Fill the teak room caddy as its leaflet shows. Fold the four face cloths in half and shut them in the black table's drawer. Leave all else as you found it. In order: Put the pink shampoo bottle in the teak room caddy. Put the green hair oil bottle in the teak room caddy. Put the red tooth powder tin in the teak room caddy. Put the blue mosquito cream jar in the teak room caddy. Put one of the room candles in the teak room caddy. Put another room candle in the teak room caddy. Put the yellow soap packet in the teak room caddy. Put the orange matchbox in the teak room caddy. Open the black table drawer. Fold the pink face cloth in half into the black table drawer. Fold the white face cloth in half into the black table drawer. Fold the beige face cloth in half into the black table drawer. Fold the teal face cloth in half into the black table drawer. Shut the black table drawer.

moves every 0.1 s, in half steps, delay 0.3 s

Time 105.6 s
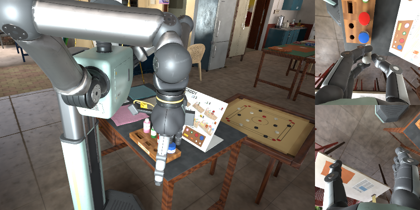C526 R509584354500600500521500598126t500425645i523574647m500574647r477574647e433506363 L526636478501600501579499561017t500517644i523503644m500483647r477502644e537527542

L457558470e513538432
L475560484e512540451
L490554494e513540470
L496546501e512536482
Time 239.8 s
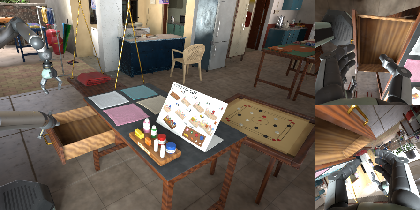C526 R346664519462547580411459481036t500473645i523526647m500526647r477525646e361590395 L329640579500600500580500561060t500540645i523462647m500462646r477462647e270545620

R486496535502488499500e524538529
R484498535500486500500e528538536
R482496536499486498500e529532538
R482494536497484497500e532528543
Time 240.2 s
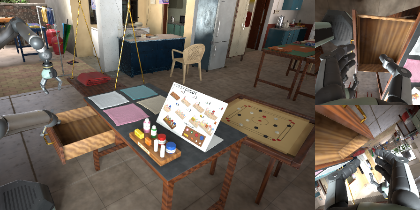C526 R344664526456545578413458475036t500473645i523526647m500526647r477525646e363599398 L329640579500600500580500561060t500540645i523462647m500462646r477462647e270545620

R480494534497482495500e536522551
R479496532497482495500e537514554
R481496532494480491500e538510558
R485496529491480490500e539500564
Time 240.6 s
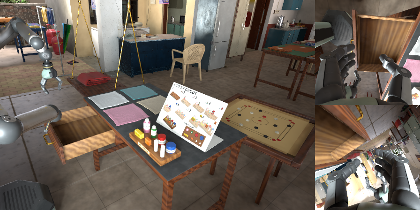C526 R340663533448547572415459465036t500473645i523526647m500526647r477525646e369606407 L329640579500600500580500561060t500540645i523462647m500462646r477462647e270545620

R486496524491478488500e540490566
R491498521490478484500e538480567
R494498518487480483500e537472569
R502498514487480481500e532466568
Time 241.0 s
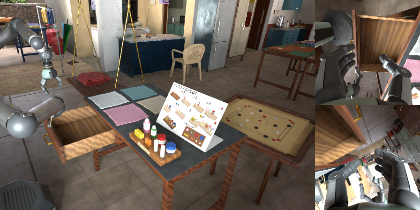C526 R337663539441553561419463455036t500473645i523526647m500526647r477525646e377608419 L329640579500600500580500561060t500540645i523462647m500462646r477462647e270545620

R508498508484480477500e528456567
R514498505483482475500e526448568
R521496503483484475500e523444564
R527494499483486473500e516440560
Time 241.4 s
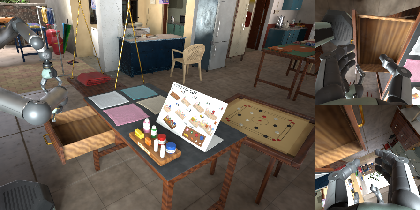C526 R337663542442568544423470444036t500473645i523526647m500526647r477525646e386599436 L329640579500600500580500561060t500540645i523462647m500462646r477462647e270545620

R532490496482488472500e507434560
R537490492482490472500e503432553
R543488491482492472500e500434548
R547482490483494473500e495436545
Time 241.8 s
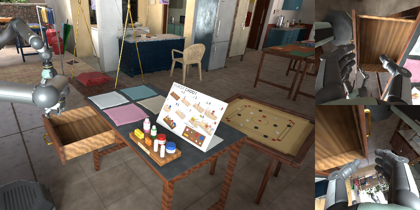C526 R343663542453583528424477439036t500473645i523526647m500526647r477525646e390586449 L329640579500600500580500561060t500540645i523462647m500462646r477462647e270545620

R549478489485496473500e490436542
R546478488485496473500e490440534
R546476488487498474500e486446533
R545474488488500476500e484446527
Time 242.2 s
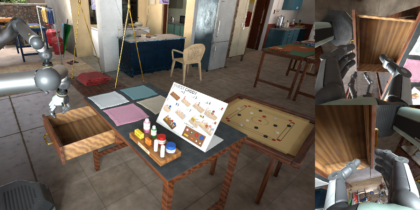C526 R353661540468593517423484438036t500473645i523526647m500526647r477525646e389575456 L329640579500600500580500561060t500540645i523462647m500462646r477462647e270545620

R540472487488500478500e484450525
R534474489491500482500e485458521
R530476490492502484500e486466518
R527480491492502486500e488472516
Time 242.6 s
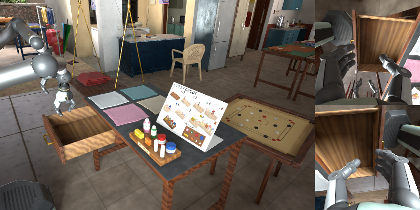C526 R365655537487599506422494438036t500473645i523526647m500526647r477525646e386560463 L329640579500600500580500561060t500540645i523462647m500462646r477462647e270545620

R521482493495500489500e488478511
R513486495498500492500e492484508
R507490496498502494500
hold
